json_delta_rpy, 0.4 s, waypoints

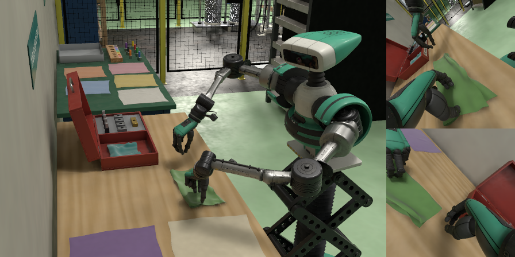R 522 -185 77, 1 0 -100, 97 23 1, 3, tips 14 37 125, 24 56 125, 6 56 126, -10 41 66, -22 39 60. L 529 79 26, 0 -2 -100, 1 100 -2, 51, tips 15 -14 124, 24 -80 126, 6 -80 126, -10 -40 66, -22 -39 59. Base. Camera 978 1469 951, -26 -87 -41, -96 28 2

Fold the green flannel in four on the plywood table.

{"right": {"position": {"x": -4.8, "y": -8.1, "z": 5.8}, "rotation": {"roll": 0.0, "pitch": -0.1, "yaw": -4.0}, "thumb": {"thumb_x": 0.1, "thumb_y": 0.0, "thumb_z": 0.0}, "index": {"index_x": 0.0, "index_y": 0.1, "index_z": 0.0}, "middle": {"middle_x": 0.0, "middle_y": -0.1, "middle_z": 0.0}, "ring": {"ring_x": 0.0, "ring_y": 0.1, "ring_z": 0.1}, "little": {"little_x": 0.2, "little_y": -0.1, "little_z": 0.0}}, "left": {"position": {"x": 0.5, "y": -0.1, "z": -6.7}, "thumb": {"thumb_x": 0.2, "thumb_y": -0.2, "thumb_z": 0.0}, "index": {"index_x": 0.5, "index_y": -0.6, "index_z": 0.0}, "middle": {"middle_x": 0.1, "middle_y": -0.7, "middle_z": 0.0}, "ring": {"ring_x": 0.0, "ring_y": -0.1, "ring_z": 0.2}, "little": {"little_x": 0.3, "little_y": 0.0, "little_z": -0.4}}}
